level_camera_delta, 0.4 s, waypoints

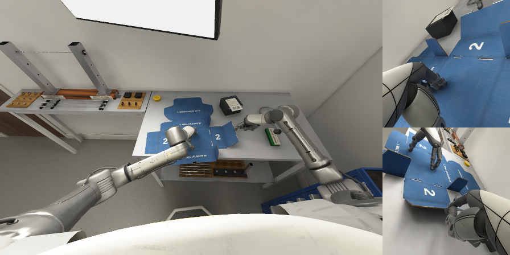R 322 642 455, 0 100 2, -87 -1 49, 0, tips 27 86 101, 27 109 134, 6 43 69, -10 40 64. L -5 694 422, 0 100 3, -48 3 -88, 104, tips 9 10 132, 25 -111 135, 6 -113 135, -11 -113 131. Base. Head -6 53. Camera 1490, 0 80 60, 100 0 0

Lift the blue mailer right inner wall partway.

R505505500499498499500t500499501i512520491m500500500r500500500 L498515497496499501488t501495501i500499500m500515503 B500500500
